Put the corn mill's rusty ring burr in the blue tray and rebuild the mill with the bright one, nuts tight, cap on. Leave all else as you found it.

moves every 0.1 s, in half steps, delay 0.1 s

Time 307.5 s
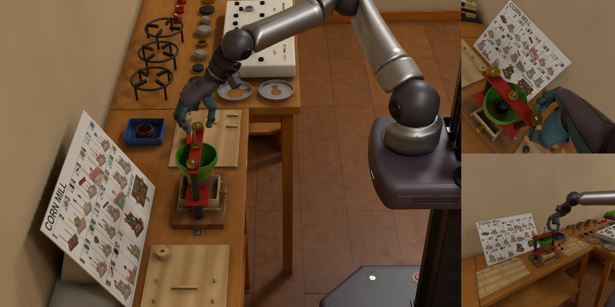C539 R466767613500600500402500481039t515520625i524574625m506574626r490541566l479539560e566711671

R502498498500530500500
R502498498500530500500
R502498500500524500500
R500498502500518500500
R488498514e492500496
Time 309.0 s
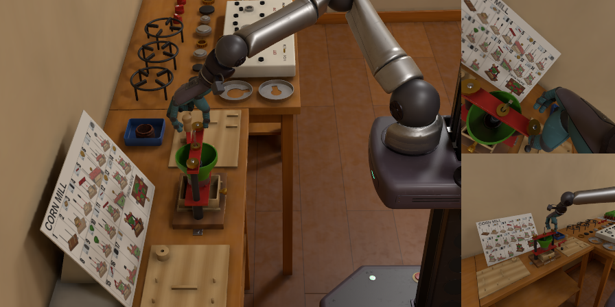C539 R461767612500600500400500504049t509510624i524574625m506574626r490541566l479539560e560705665

R472498499t508520498
R476500515t502520498
R485500525t497514498
R497500530t495507499
R507500532t494501500
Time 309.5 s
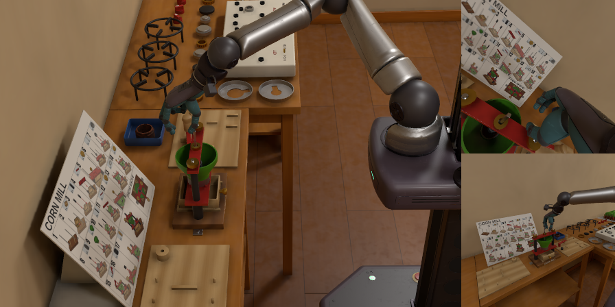C539 R456767611500600500400500504030t522529623i524574625m506574626r490541566l479539560e557706664

R517500527t494496501e518506513
R523500519t494492502e520504513
R526500509t493487503e518502511
R528502499t494483503
R528502485t497480503
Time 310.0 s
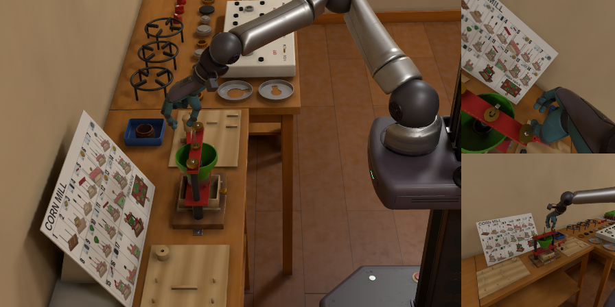C539 R458767616500600500400500504023t515536621i524574625m506574626r490541566l479539560e560706666

R523502475t501478503
R513502466t505480502
R501500462t509486501
R491500466t510495501
R483498477t509502501
